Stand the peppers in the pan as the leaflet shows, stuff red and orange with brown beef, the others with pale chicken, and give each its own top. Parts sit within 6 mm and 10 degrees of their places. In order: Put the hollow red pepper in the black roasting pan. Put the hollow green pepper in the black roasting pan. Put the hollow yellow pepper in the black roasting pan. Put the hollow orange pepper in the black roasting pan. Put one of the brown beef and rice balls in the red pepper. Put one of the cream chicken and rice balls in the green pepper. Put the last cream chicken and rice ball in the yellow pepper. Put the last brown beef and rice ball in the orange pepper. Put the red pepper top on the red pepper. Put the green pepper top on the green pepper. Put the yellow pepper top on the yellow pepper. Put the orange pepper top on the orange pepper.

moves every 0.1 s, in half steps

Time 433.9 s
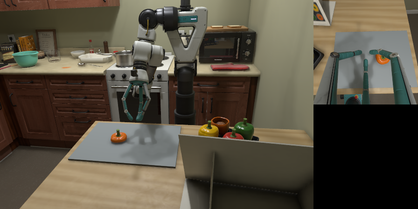C524 R476605461492585448422527557028t500479699i518510700m482510699e473610561

R390516523499518502500e459500544
R414512518499514502500e467498534
R445506513e480500522
R473502509499504502500
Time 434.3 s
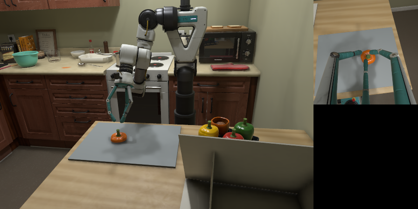C524 R457608464486584448429528564028t500479699i518510700m483510699e467610567

hold
hold
hold
R502508501
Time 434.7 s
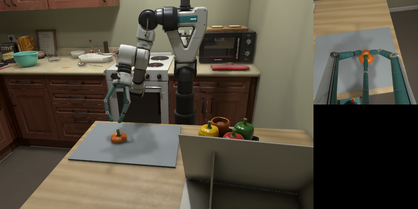C524 R455609465485584448429527565028t500479699i518510700m483510699e467610568

R503518499
R501536498
R501548498
R500552500e500506539
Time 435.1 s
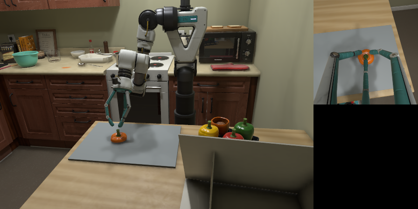C524 R455615464485584448429527565028t500479699i518510700m483510699e468611571

R502544501
R502534501
R502524501
R504514501
